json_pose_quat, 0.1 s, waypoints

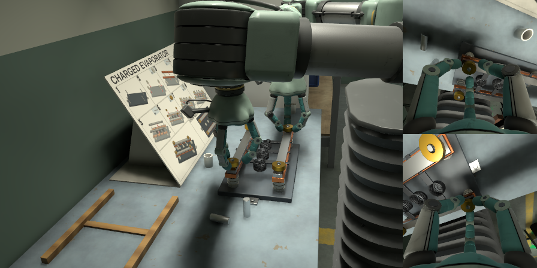R 344 -150 925, 0 0 -100, -82 -57 0, 22, tips 0 -20 145, 13 7 144, -19 12 146. L 441 63 930, 0 0 -100, 73 -68 0, 37, tips 0 26 146, 23 -13 147, -23 -14 147. Base. Camera 272 738 1289, 31 -87 -39, -95 -30 -8
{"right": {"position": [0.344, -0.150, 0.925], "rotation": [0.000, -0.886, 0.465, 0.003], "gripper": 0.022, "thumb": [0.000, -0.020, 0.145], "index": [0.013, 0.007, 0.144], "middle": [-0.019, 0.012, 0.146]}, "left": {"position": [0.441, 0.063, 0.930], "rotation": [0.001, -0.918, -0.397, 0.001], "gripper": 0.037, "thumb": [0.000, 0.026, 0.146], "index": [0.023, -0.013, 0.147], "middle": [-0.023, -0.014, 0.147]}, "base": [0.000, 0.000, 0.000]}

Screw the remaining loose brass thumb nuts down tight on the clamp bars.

{"right": {"position": [0.343, -0.146, 0.925], "rotation": [-0.001, -0.905, 0.425, 0.000], "gripper": 0.007, "thumb": [0.000, -0.019, 0.145], "index": [0.011, 0.007, 0.144], "middle": [-0.018, 0.009, 0.146]}, "left": {"position": [0.442, 0.063, 0.929], "thumb": [0.000, 0.027, 0.147], "middle": [-0.022, -0.014, 0.147]}}
